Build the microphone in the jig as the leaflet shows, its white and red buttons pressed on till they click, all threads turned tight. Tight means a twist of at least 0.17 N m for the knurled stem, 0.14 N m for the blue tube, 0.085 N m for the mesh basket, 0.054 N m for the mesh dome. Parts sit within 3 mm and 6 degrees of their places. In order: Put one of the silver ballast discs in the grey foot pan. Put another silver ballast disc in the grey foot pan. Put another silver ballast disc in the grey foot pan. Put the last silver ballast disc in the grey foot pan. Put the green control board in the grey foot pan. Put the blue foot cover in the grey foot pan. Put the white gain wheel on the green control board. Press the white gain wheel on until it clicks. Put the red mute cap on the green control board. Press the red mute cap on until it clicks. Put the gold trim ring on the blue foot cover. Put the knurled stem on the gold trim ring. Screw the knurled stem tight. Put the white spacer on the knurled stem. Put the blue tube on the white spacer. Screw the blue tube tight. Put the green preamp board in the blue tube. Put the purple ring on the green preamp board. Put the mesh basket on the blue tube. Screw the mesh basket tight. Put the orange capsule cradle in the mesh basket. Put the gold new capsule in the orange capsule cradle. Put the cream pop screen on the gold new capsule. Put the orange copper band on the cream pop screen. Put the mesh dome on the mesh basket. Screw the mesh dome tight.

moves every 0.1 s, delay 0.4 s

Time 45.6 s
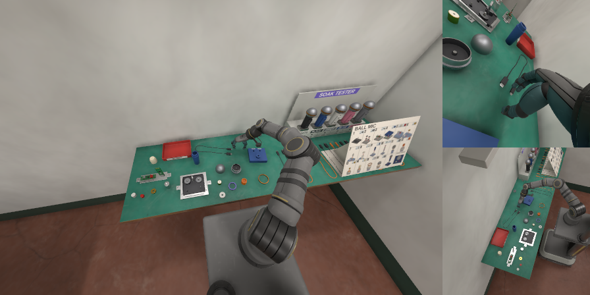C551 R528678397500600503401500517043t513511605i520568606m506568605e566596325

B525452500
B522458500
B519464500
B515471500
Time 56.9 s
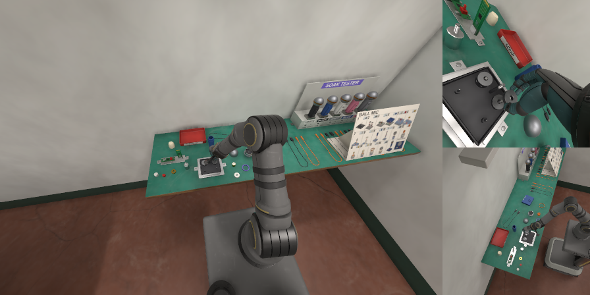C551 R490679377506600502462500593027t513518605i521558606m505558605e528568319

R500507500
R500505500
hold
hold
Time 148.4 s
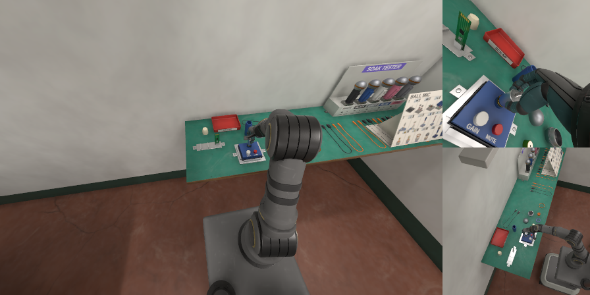C551 R540649386499600499502501600020t512522604i520554605m506556605e531553301

R501500501500527499500
R501500501500531499500
R501500501500536499500
R500500501499544499500
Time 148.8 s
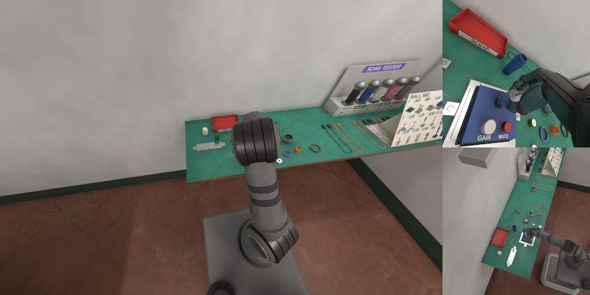C551 R540649387499600500537501593020t512522604i520554605m506555605e512557301

R500500501499551499500t501515496
R500500501499556499500
R501500501499557499500
R501500500499553499500
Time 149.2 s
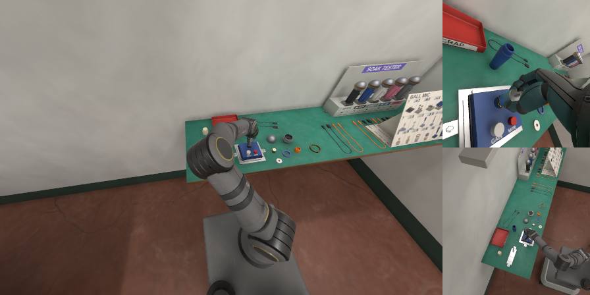C551 R541649387498600500574501567020t514522605i520554605m505555605e490574302

R501500500499547499500
R501500500499537499500
R501500500499526500500
R501500499500515500500
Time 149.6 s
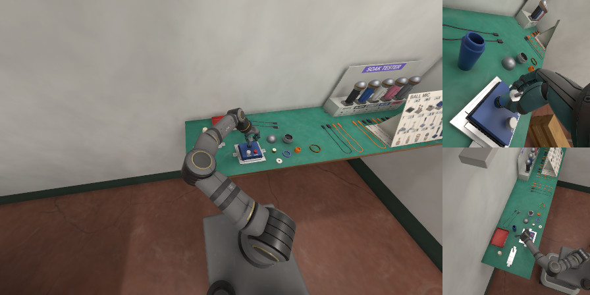C551 R541649387499600501600501503020t512522605i520555605m505555605e485594310

hold
hold
hold
hold
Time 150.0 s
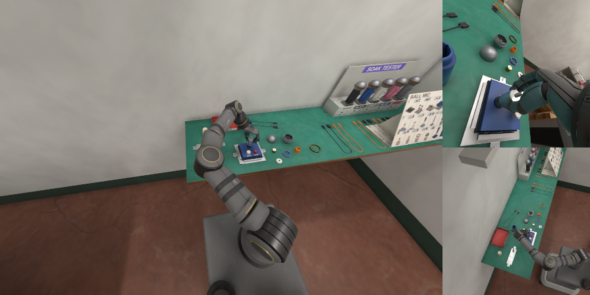C551 R541649386500600500594500466020t513522605i520555605m505555605e491598318

hold
hold
R502500500
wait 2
Rt501511497i499495499m500496498
R502499500500498500500t500504499i500498499m500498499
R502499500500492500500t500499500i500501500m500501500
R501500500500485500500t500499500i500502500m500502500e489498489
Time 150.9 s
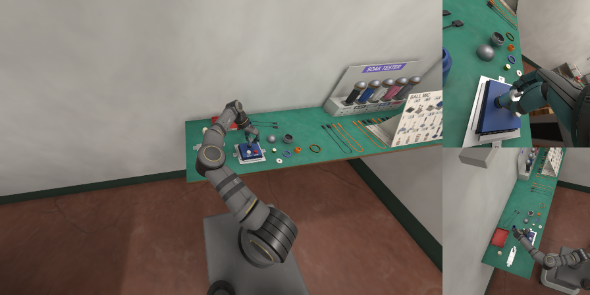C551 R541649386500600501593500464020t513522605i520554605m505555605e492598318

R501500500500473500500t500499500i500503500m500503500
R500500500500462500500t500499500i500503500m500503500
R500499500500451500500t500495499i500506500m500506500e482475469
R500499500500445500500
R501499500500442500500i500504500m500504500
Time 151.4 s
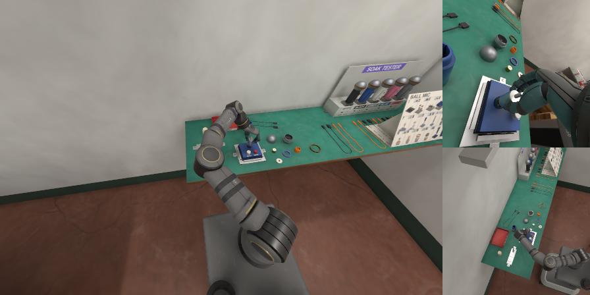C551 R541649386500600501597500477024t513519605i520556605m505556605e488597315

R500500500500443500500t500499500
R500501500500450499500
R501500500501457499500
R501499501501464500500t500501500
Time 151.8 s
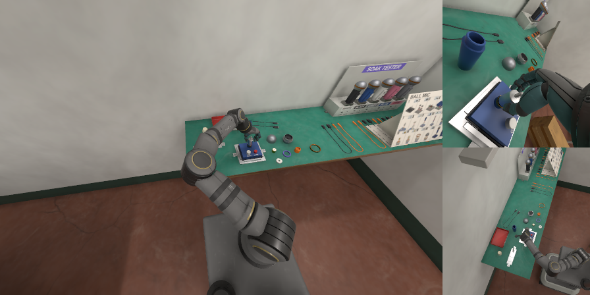C551 R541649387499600500592501538033t513515604i520561605m505562605e485583304

R500498501501469500500
R500498501501473500500
R500498501500474500500
R500498501500474500500
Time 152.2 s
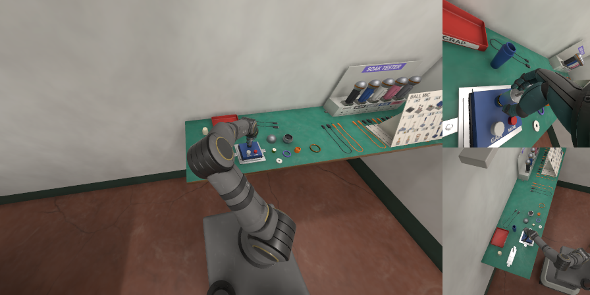C551 R541650386500600499552501585035t513515604i520562605m505563605e504561301

R500498501500472500500
R500498500500469500500e542497501
R500498500500464501500
R499499500500456501500
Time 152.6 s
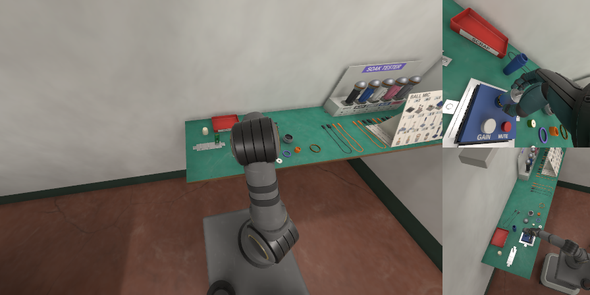C551 R541649386500600500520500598034t513515604i520562605m505563605e524553301

R500500501501449501500
R500500500501443501500
R501500500500440501500e518524529
R501501499499439500500i500501500
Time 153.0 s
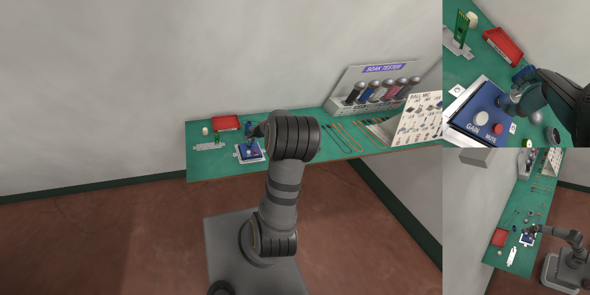C551 R540649386501600499478501598034t513515604i520562605m505563605e538553302

R501501499499440500500
R501501498500445500500
R501501499500452500500
R501500499500463500500
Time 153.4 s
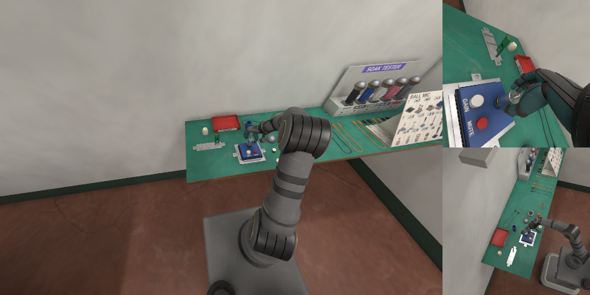C551 R540649387500600501419500558034t513515604i520562605m505563605e546561312

R500500499499474500500
R500500499499486500500
R500500500
R500499500500499500500
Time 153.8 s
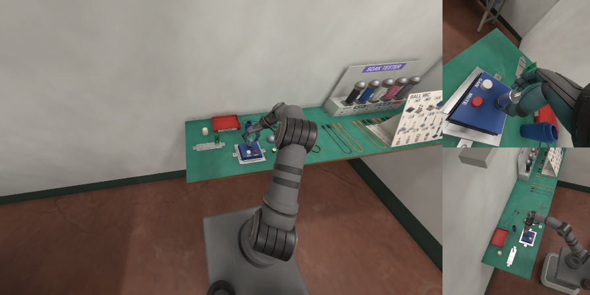C551 R540649386500600501400500493035t513515604i520563605m505563605e549573322

hold
R500500500
hold
hold
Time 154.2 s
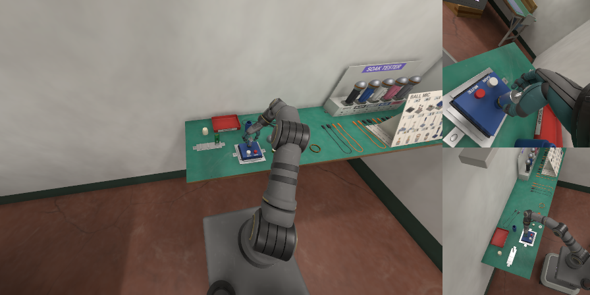C551 R540649386500600500403500476035t513515604i520563605m505563605e549576324

hold
R499500501
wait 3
Rt500502500i500498500m500498500
R500499500500499500500t500505500i500496500m500495500
Ri500496500
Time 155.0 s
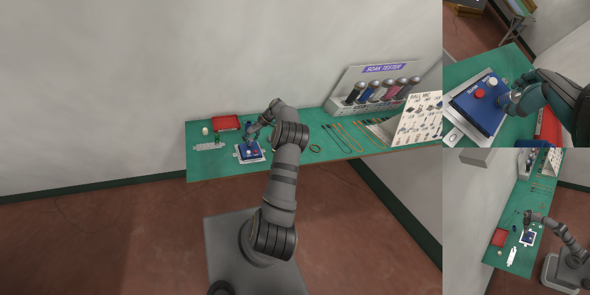C551 R540649386500600500403500476035t513515604i520563605m505563605e549576324

R500499500500499500500i500496500m500495500
Rt500501500i500496500m500495500
Rt500498500i500496500m500495500
R500500500500507500500i500496500m500495500
R500500500500517500500i500496500m501500500
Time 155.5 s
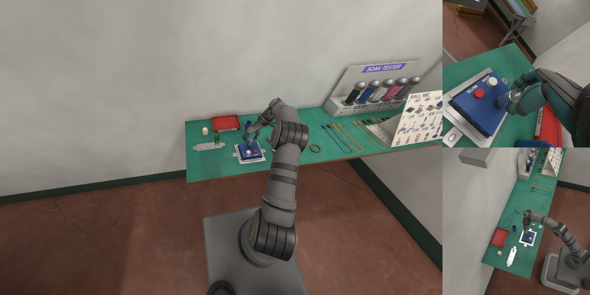C551 R540649386500600500403500475027t513519604i520559605m505558605e549577324

R501500500500528500500i500496500m500501500
R501499500500537500500i499496500
R500499501500547500500t500504500i499499500m499497499
R500499501500554500500t500509499i499497499m500494498
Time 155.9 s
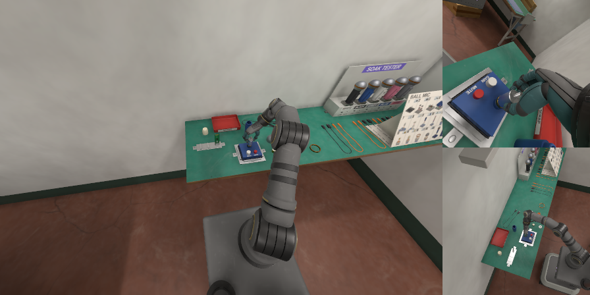C551 R540649386500600500401500483024t513518604i521555605m505554606e549575323

R500500501500558500500t501514497i499495498m500492497
R500500500500559500500t501511497i499496498m500494498
R500500500500559500500t502512497i499496498
R500500500500558500500i499495499m499494498
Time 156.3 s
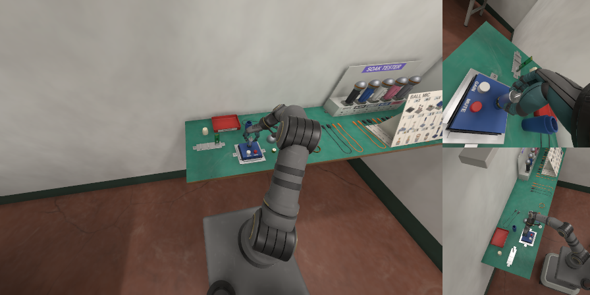C551 R540649387500600500408500539022t512519604i520553605m505554605e547564314

R500500500500552499500i499495499
R501500500500546499500
R500501500500538500500
R500501500500533500500
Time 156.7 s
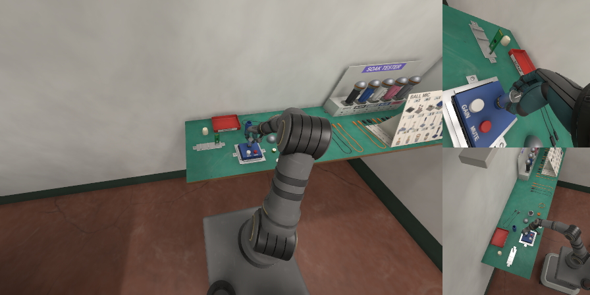C551 R540649387499600500460500592020t512520604i520553605m505554605e541554303

R500501500500528499500
R500501501499526499500
R500501501499526499500e437523501
R500501500499527499500
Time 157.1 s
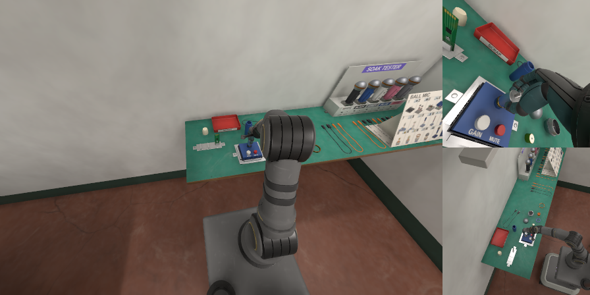C551 R540649386499600500513500599020t513521604i520554605m505554605e528553301

R500500500499530498500
R500500501499535498500
R500500501499543499500
R500500501500551499500
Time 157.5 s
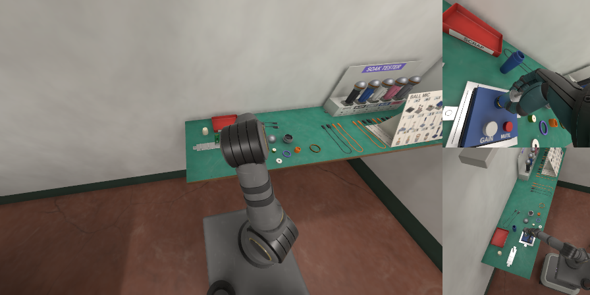C551 R541649387498600500546501589020t513521604i520554605m505554605e507560301

R500500500499556499500
R500500500499557498500
R500500500499553499500
R500500500499547499500
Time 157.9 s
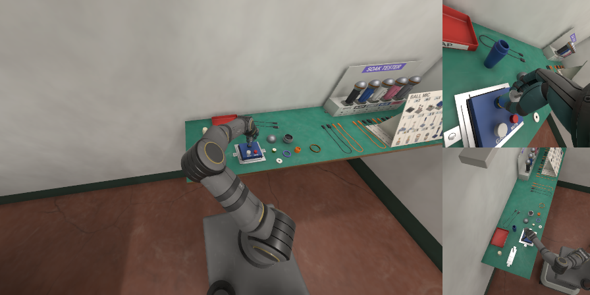C551 R541649387498600500585501553020t513520604i520553605m505553605e486580303

R500500500499537500500
R500500500499526500500
R500500500500514500500
R500500500500506500500
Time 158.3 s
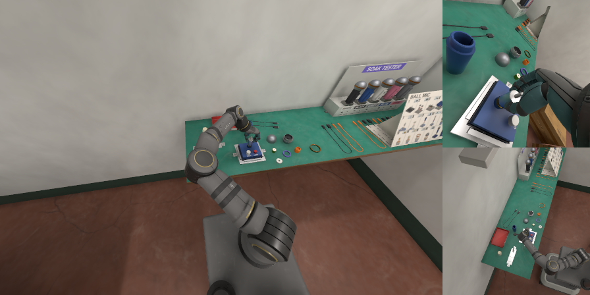C551 R541649387500600501599501488020t512521604i520553605m505554605e487596313

hold
hold
Rt501508498i499496498m500495498
R500500501500498500500t500503500i500499500m500498500
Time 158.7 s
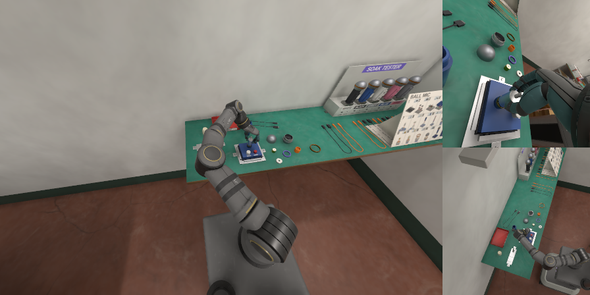C551 R541649386500600501593500464020t512521604i520553605m505554605e491598318

R500500500500492500500t500499500i500501500m500501500e494501496
R501500500500484500500t500499500i500501500m500501500
R501500500500473500500t500498500i500502500m500502500
R501500501500462500500t500498500i500502500m500503500
R500499500500451500500t500495500i500507500m500507500e482475469
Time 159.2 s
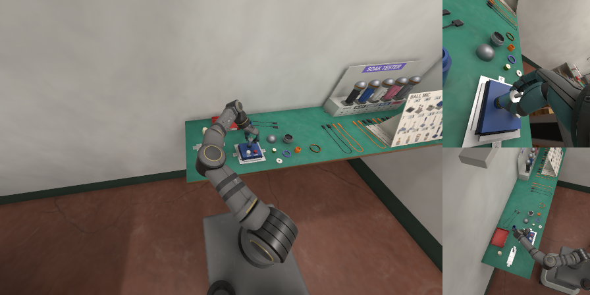C551 R541649387500600500594500466021t512520604i520554605m505554605e491598318

R500499500500444500500t500495500i500507500m500507500
R500499500500442500500t500497500
R500500500500443500500t500501500m501502500
R501501500501450500500t500501500
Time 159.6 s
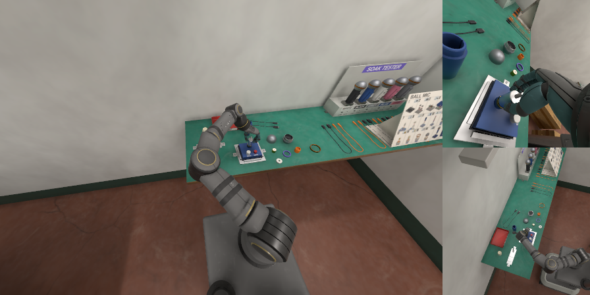C551 R541649387500600500600500503026t513518604i520556605m505557605e485593309

R501500500501457499500
R500499501501465499500
R500498501500469500500
R500498501500472500500
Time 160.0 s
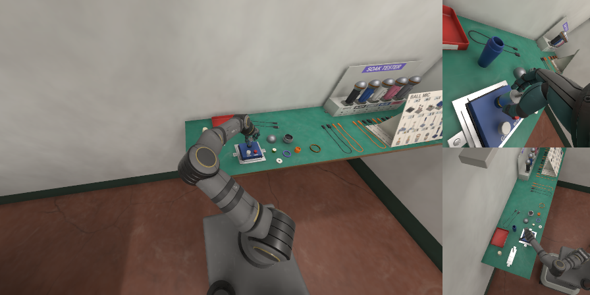C551 R541649387499600499572501569035t512515604i520563605m505563606e493571302

R501498501501474500500
R500498501501474500500
R500498501500472501500
R500498501500469501500e541498501
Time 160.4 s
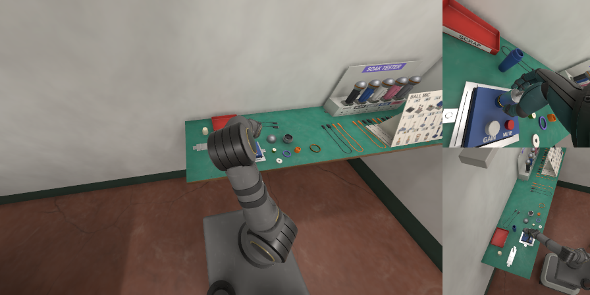C551 R540650386500600499535501594035t513515604i520563605m506563606e515556301

R500498500500465501500
R499499500500457500500
R500499501500449500500
R500500500500443501500
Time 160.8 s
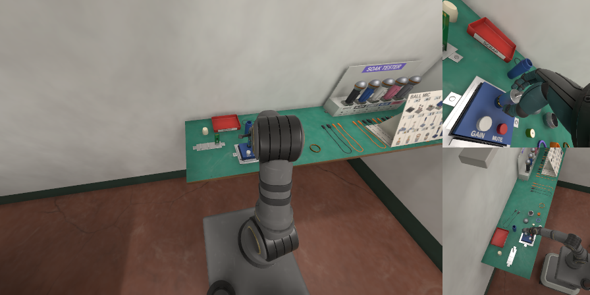C551 R541649387500600500501500600035t513515604i520563605m506563605e533553301

R501501499500440501500
R501501499500439501500
R501501499500440500500
R501501499500445500500
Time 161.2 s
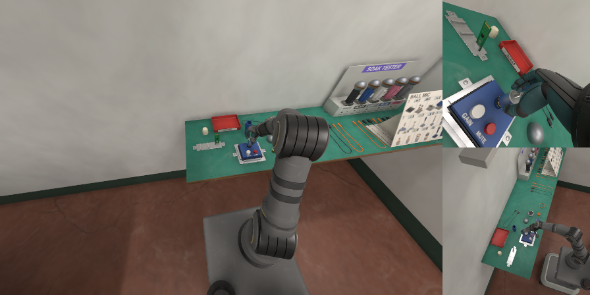C551 R540649387501600500447500585035t513515604i520563605m506563605e542556306

R501501499500452500500
R501500499499463500500
R500500499499474500500
R500500500500486500500
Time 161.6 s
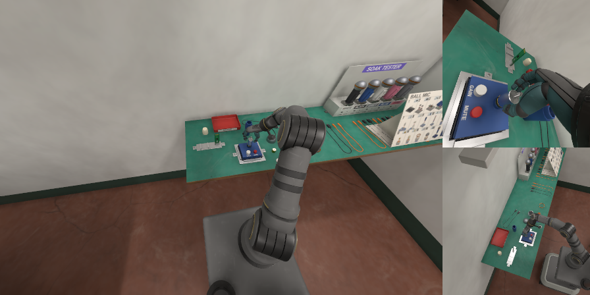C551 R540649386500600501403500523035t513515604i520563605m506563605e549568317

R500500500500494500500
hold
hold
hold
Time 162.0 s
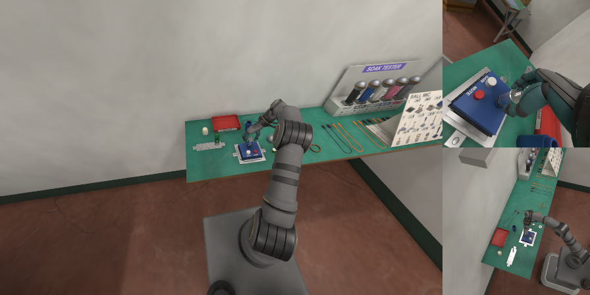C551 R540649386500600500402500478035t513515604i520563605m506563605e549576323

R499499500t500505500i500495500m500494500
hold
R499499500500499500500i500495500m500494500
Rt500504500i500495500m500494500
R500500500500499500500i500495500m500494500
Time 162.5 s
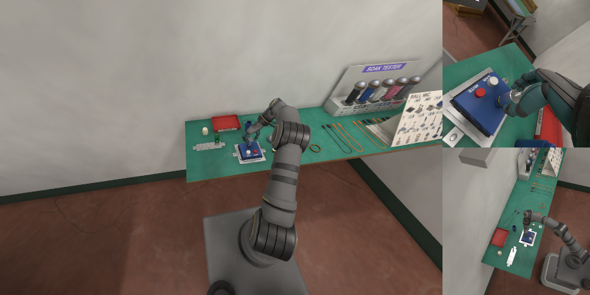C551 R540649386500600500403500476033t513516604i520562605m506562606e549576324

R500500500500501500500t500499500i500495500m500499499
R500500500500507500500t500499500i500499500m500498499
R500500500500517500500t500506499i500498499m500496498
R501500500500528500500t501512498i499497499m500494498
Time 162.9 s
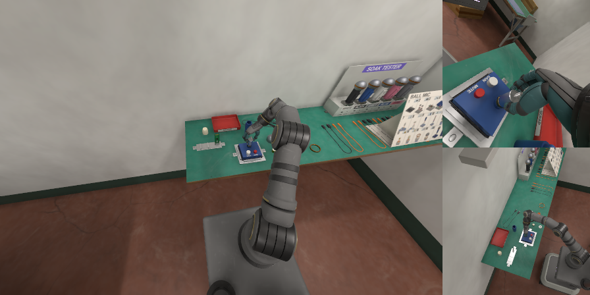C551 R540649386500600500403500475023t513520604i520556605m506555606e549576324

R501499500500538500500t501511498
R500499500500547500500t502510498i499496499m499494498
R500499501500554500500t502510498m499493498
R500500501500558500500t502511498i499495499
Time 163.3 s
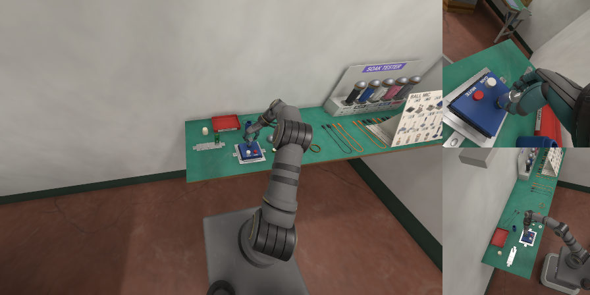C551 R540649386500600500400500493021t512520604i520554605m506554605e549572321

R500500501500559500500t502513497m500493498
R500500500500559500500t502514496i499495498
R500500500500558500500
R500500500500552500500
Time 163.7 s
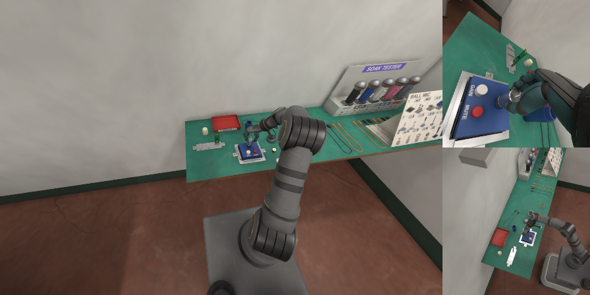C551 R540649387500600500417500556020t512520604i520554605m505554605e547561311

R500501500500545499500
R500501500500538499500
R500501500500532499500
R500501500500528500500
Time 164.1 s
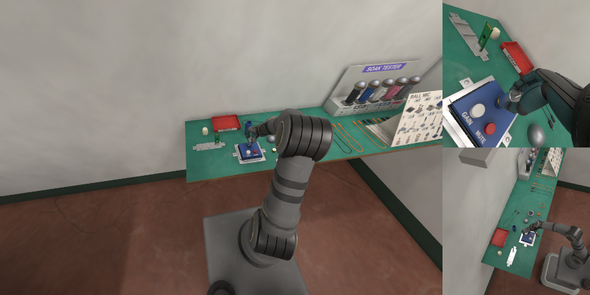C551 R540649386499600500477500597020t512521604i519554605m506554606e539553302

R500501501499526499500
R500501501499526499500
R500500501499527499500e435530501
R500500501499531499500
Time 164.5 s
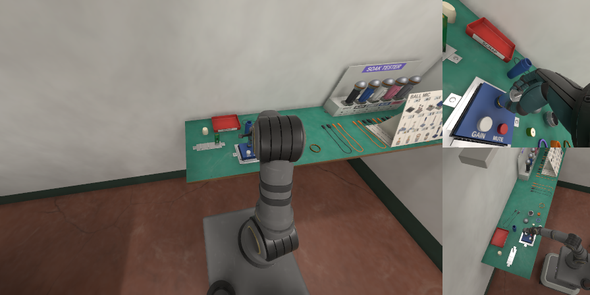C551 R540649386499600500521500598020t512522604i520555605m506555606e523554301

R500500501499535499500
R500500501499543498500
R500500501499550498500
R500500501499556498500
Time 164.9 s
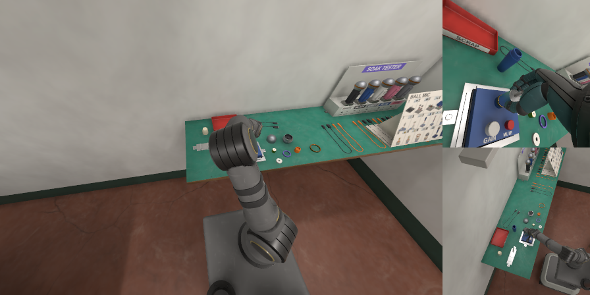C551 R541649386498600500555501584020t513522604i520555605m506554606e501563301

R500500500500558499500
R501500500500554499500
R501500500499547499500
R501500500499536500500
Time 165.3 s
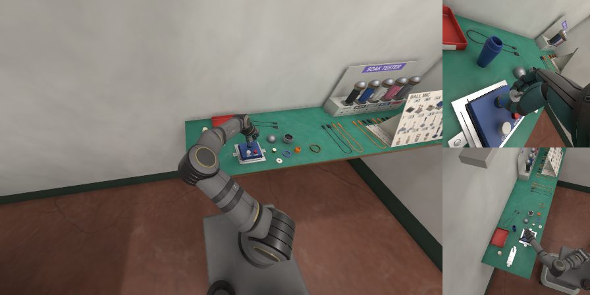C551 R541649387499600500593501537020t513521604i520554605m506554606e484587305

R501500500499526500500
R501499500499515500500
hold
hold
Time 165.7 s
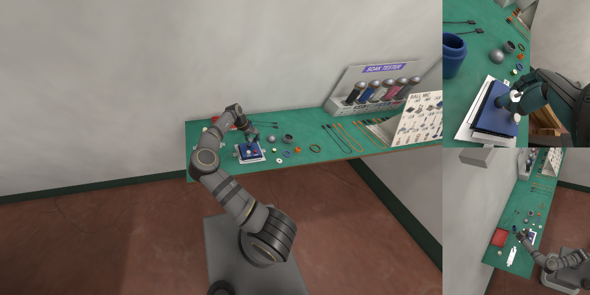C551 R541649386500600501597500477020t512521604i519554605m506554606e489597315

hold
hold
hold
hold
